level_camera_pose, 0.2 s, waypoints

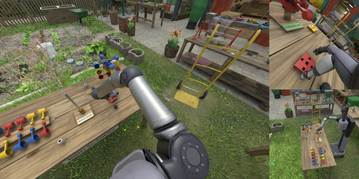R -185 605 430, -14 98 15, 75 0 66, 76, tips 13 -5 105, 20 83 106, 5 84 105, -9 34 56. Base. Head -33 50. Camera 646, 0 77 64, 100 0 0
R454651358486598515575500566076t500500500i500500500m500500500r500500500 B500500500 E500500

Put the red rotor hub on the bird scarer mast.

R453653358486598515575500567070t500504500i500499500m500497500 E501500
